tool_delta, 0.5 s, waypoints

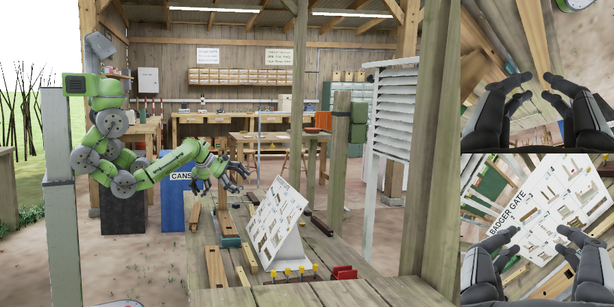R 54 390 1495, 83 56 0, -37 55 -75, 63, tips 18 -40 146, 18 40 146, -18 40 147, -18 -40 146. L -149 535 1833, -4 97 25, -96 -11 25, 16, tips 18 17 147, 18 -16 146, -18 -15 147, -18 15 146. Base. Camera 1364, 0 18 98, 100 -1 0

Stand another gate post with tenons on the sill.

R500500500500500500501t500500500i500500500m500500499r500500500 L563503524502485467548t500523500i500476500m500476500r500524500 B500500500
